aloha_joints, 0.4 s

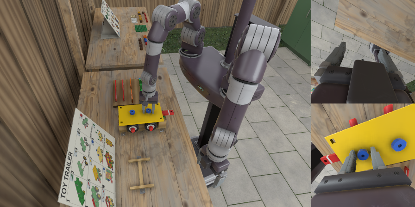R joints -23 28 48 92 -1 12 136, 368 -60 889, 1 0 -100, 92 -38 1, 42. L joints 41 30 16 115 0 19 -40, 319 412 981, 0 0 -100, 1 -100 0, 94. Torso joints 802. Base. Camera 673 668 1693, -31 -65 -69, -91 41 3
[0.710, 0.520, 0.279, 2.005, -0.007, 0.335, -0.697, 1.00, -0.397, 0.497, 0.829, 1.598, -0.016, 0.206, 2.374, 0.44, 0.802, 0.000, 0.000, 0.000]

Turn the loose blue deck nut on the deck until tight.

[0.710, 0.520, 0.279, 2.005, -0.007, 0.335, -0.697, 1.00, -0.389, 0.493, 0.831, 1.604, 0.034, 0.199, 1.392, 0.44, 0.802, 0.000, 0.000, 0.000]
